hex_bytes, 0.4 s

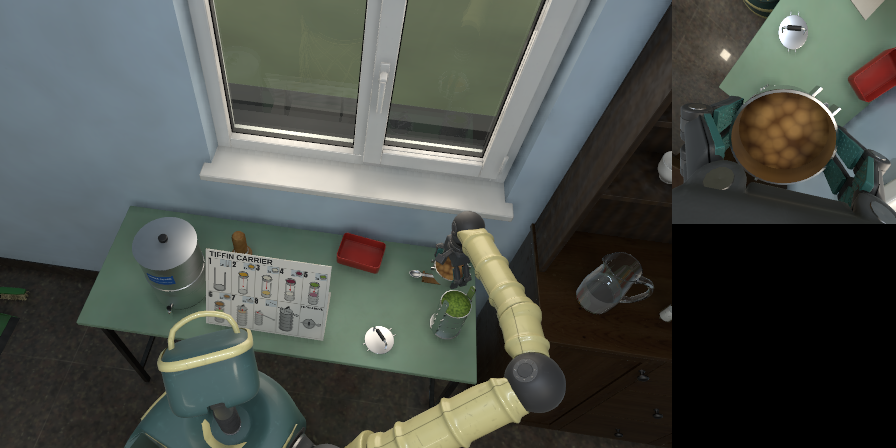R 404 1378 796, 0 100 0, -30 1 95, 102. Base. Camera 1735, 3 82 57, 100 -4 0

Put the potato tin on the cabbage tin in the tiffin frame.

69D846A1E7FE81C2762C4800800800
